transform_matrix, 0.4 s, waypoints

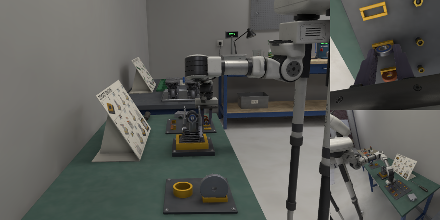R 531 -284 853, 1 -1 -100, 100 -1 1, 27. Base. Camera 666 1247 1290, 5 -97 -23, -100 -4 -4
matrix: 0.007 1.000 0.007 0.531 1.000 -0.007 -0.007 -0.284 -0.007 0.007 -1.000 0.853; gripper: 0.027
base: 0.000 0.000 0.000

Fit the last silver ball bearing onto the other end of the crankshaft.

matrix: 0.007 1.000 0.009 0.540 1.000 -0.007 -0.008 -0.265 -0.008 0.009 -1.000 0.894; gripper: 0.000
